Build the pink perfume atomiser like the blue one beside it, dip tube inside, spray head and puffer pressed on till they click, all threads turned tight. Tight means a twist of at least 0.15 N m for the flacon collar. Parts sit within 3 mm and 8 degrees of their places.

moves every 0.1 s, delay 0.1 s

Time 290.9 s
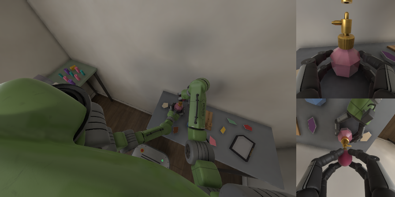C558 R563662352502595530400500506009t521489643i518513645m482514645r482483646e553625259 L564698352556522580582500443060t519539646i518462646m482461646r482537646e471643272

R500507499
R500504499
R499504499
hold
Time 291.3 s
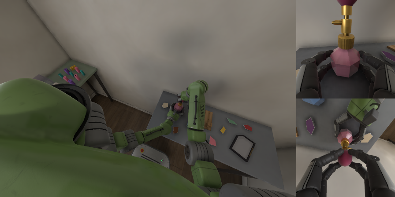C558 R564664352502595531400500506009t521489643i518514645m482514645r482483646e553626259 L564698352556522580582500443061t519539646i518462646m482461646r482537646e471643272

hold
hold
R499505498
R499510498
R499514497
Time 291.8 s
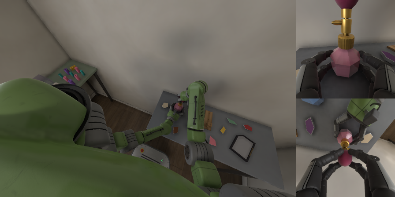C558 R563665352502595531400500506009t521489643i518514645m482514645r482483646e553626259 L564698352556522580582500443061t519539646i518462646m482461646r482537646e471643273

R500519497
R500523497t498507497i500481491m500481491r500521491
R500527496t498510496i500478489m500477489r500525489
R500528496t498513495i500473486m500472486r500530486
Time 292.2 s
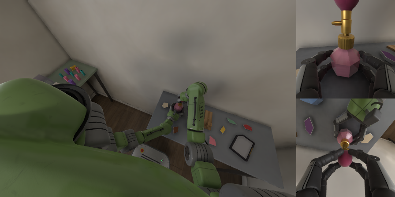C558 R564666353502594533400500506008t521489642i518514644m482514644r482483645e554627259 L565699353556522580582500443061t519539646i518462646m482461646r482537646e472643274

R500526497t498516493i500469483m500469483r500534483
R500520498497500501500t497517492i500468481m500467481r500535481
R500513499
R501506500
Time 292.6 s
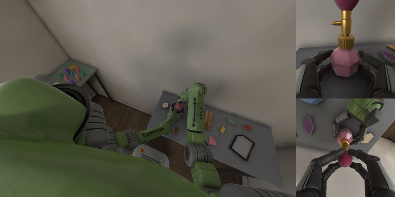C558 R564666352502595533400500506007t521490642i518514644m482514644r482483645e553627259 L565698352556522580582500443061t519539646i518462646m482461646r482537646e472643274

R500501501t497516493i500468482m500468482
R500500501t497515493i500469482r500534482
Rt497514493i500469483m500469483r500533483
Rt497513494i500471484m500471484r500531484
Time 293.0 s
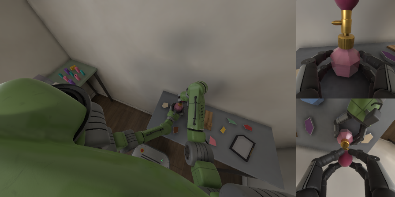C558 R564665352502595531400500506007t521490642i518514645m482514645r482483645e553626259 L564698352556522580582500443061t519539646i518462646m482461646r482537646e471643273

Rt497512494i500473485m500472485r500529485
Rt497511495i500474486m500474486r500528486
Rt497510495i500475487m500475487r500527487
Rt497507497i500479490m500479490r500523490
R499500499t497503500i500485494m500485494r500516494
Rt497500501i500490496m500490496r500512496
Rt498498502i500494498m500493498r500508498
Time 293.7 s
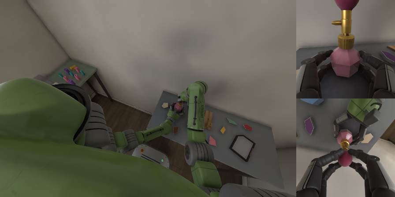C558 R564665352502595531400500506009t521489643i518514645m482514645r482483645e553626259 L564698352555522580582500443061t519539646i518462646m482461646r482537646e471643273

Rt498497501i500496498m500496498r500506498
Rt498496501i500498499m500498499r500505498
Rt498495502i500499500m500499500r500503499
R499499499i500501500r500503499
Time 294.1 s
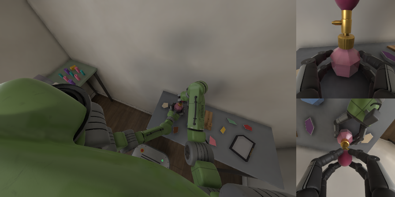C558 R564665352502595531400500506010t521487644i518514645m482515645r482482646e553626259 L564698352555522580582500443061t519539646i518462646m482461646r482537646e471643273

R499497498t498495502m500501500r500502499
R499496498t498495502i500501500r500502499
Ri500501500m500501500
R500496499t498496501r500502499
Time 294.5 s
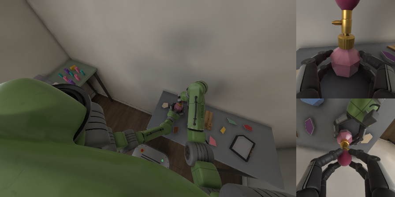C558 R563665351502595531400500506015t520484645i518515645m482516645r482480646e553626258 L564698352555522580582500443061t519539646i518462646m482461646r482537646e471643272

Ri500501501
hold
Rm500501500r500501500
Lt500475494i500536488m500537489r500465490
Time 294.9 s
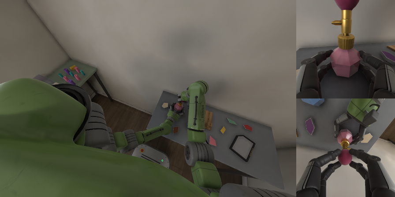C558 R564664351502595531400500506019t518481646i518517646m482517646r482481646e553625258 L564698352556522580582500443061t519539646i518462646m482461646r482538646e471643272

R499499499m500499500 Lt500491499i500513498m500513498r500487498
R499496498m500499500r500499500 Lt500501500i500500501m500500501r500500501
R499488495t500499500i500501500m500501500r500498500 Lt500501500i500499500m500499500r500501500
R499479491t500498500i500503500m500503500r500497500 Lt500501500i500499500m500499500r500501500
R498473483t500496500i500506500m500506500r500496500 Lt500502500i500499500m500499500r500502500
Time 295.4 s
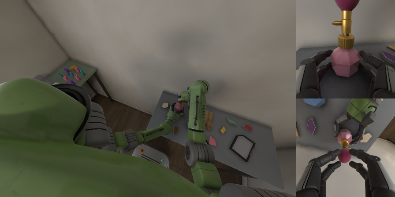C558 R563659350502595531400500506021t518480646i518517646m482518646r482479646e553624257 L564698351556522580582500443066t519541646i518459647m482458647r482540647e471643272

R497471475t500490500i500512500m500511500r500491500 L498498498t500505500i500495500m500495500r500506500
R496474471i500511500m500510500 L495491493t500511500i500488500m500489500r500512500
R496478472t500493501m500508501e498499485 L491485487m500490500
R497485479e499499489 L485482480i500493500m500494500e474499487
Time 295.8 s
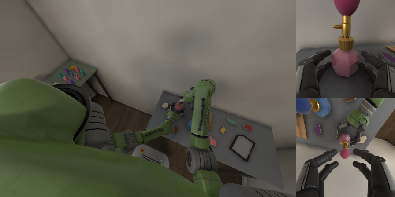C558 R562649339502595531400500506042t518471646i518529646m482528646r482471646e552623251 L562695349556522580582500443084t519551646i518450647m482450647r482550647e467643271

R498490486 L481482475
L477485468t500500501
R499498497 L475486466
L478491471
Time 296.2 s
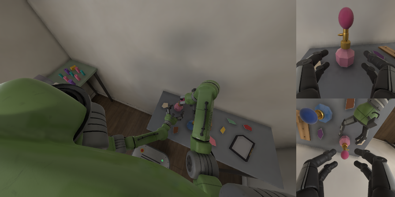C558 R562647336502595531400500506044t518469647i518530646m482530647r482470646e552622249 L554689337556523580582500443088t519552647i518448647m482448647r482552647e453642265

L485494480
L493496489
L497498495
L499499498
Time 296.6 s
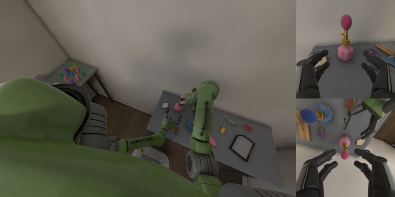C558 R562647336502595531400500506044t518469647i518530646m482530647r482470646e552622249 L550687331556522580582500443088t519552647i518448647m482448647r482552647e448640264

hold
hold
hold
hold
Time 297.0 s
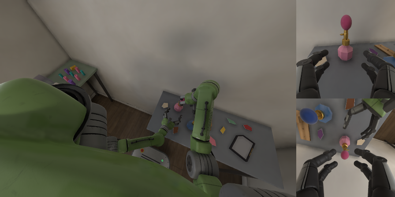C558 R562647336502595531400500506044t518469647i518530646m482530647r482470646e552622249 L550687331556522580582500443088t519552647i518448647m482448647r482552647e448640264

hold
hold
hold
hold
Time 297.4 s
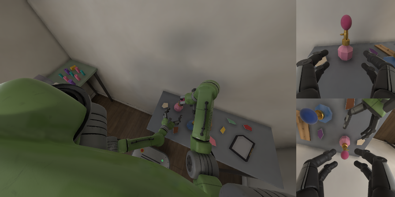C558 R562647336502595531400500506044t518469647i518530646m482530647r482470646e552622249 L550687331556522580582500443088t519552647i518448647m482448647r482552647e448641264

done
